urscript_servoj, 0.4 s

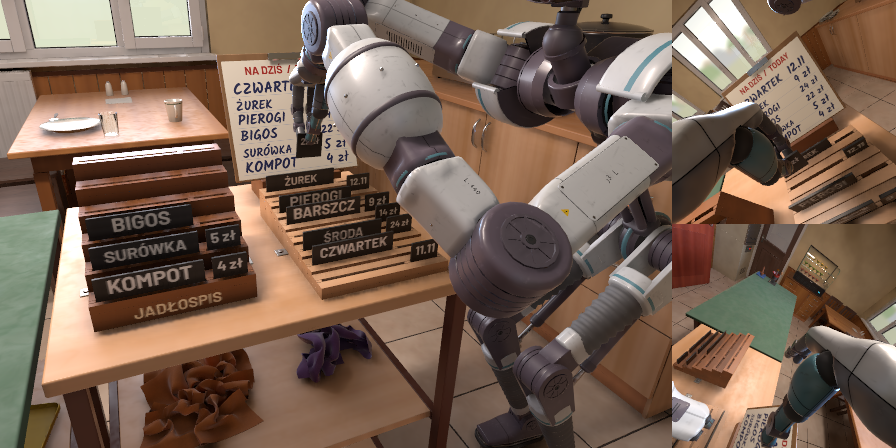R joints 148 44 -63 94 80 -107 46, 723 -221 510, 0 0 -100, 100 0 0, 119, tips 21 -14 152, 30 130 154, 6 130 155. L joints 106 24 -50 110 85 -80 -7, 648 -109 205, 7 -14 -99, -10 98 -15, 0, tips 22 -46 153, 33 -67 154, 9 -65 154. Torso joints 298. Base. Camera 889 829 454, -28 -86 -42, -95 30 1
servoj([2.5807, 0.7710, -1.1007, 1.6415, 1.4041, -1.8706, 0.8026]) # right
rq_move(0) # right
set_thumb([0.021, -0.014, 0.152]) # right
set_index([0.030, 0.130, 0.154]) # right
set_middle([0.006, 0.130, 0.155]) # right
servoj([1.8480, 0.4247, -0.8703, 1.9206, 1.4793, -1.3936, -0.1291]) # left
rq_move(255) # left
set_thumb([0.022, -0.046, 0.153]) # left
set_index([0.033, -0.067, 0.154]) # left
set_middle([0.009, -0.065, 0.154]) # left
set_torso([0.298])
set_base([0.000, 0.000, 0.0000])

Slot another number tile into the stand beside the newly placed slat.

servoj([2.5788, 0.7715, -1.1014, 1.6420, 1.4040, -1.8698, 0.8026]) # right
servoj([1.8683, 0.4786, -0.8373, 1.7528, 1.5335, -1.4117, -0.3638]) # left
set_thumb([0.024, -0.068, 0.145]) # left
set_index([0.031, -0.057, 0.150]) # left
set_middle([0.008, -0.054, 0.149]) # left
set_torso([0.299])
set_base([0.000, 0.000, -0.0001])
